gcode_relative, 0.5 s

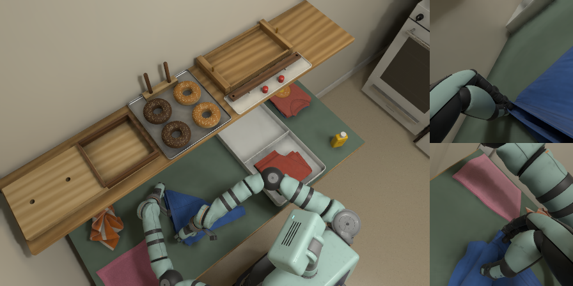R 472 240 62, 2 -2 -100, 31 95 -1, 51, tips 13 7 105, 16 73 105, 4 68 105. L 717 204 20, 17 -17 -97, -68 69 -24, 0, tips 8 -34 104, 17 -35 103, 4 -40 106. Base. Camera 187 306 1473, 36 -27 -89, -62 -79 -1

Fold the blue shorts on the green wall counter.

T1 G91 G1 X19.4 Y-2.0 Z5.2 A0.5 B0.8 C-1.3 S41.3
T1 M100 (thumb) 0.0 7.7 -0.4
T1 M100 (index) -5.8 7.9 0.1
T1 M100 (middle) -5.5 -16.0 0.2
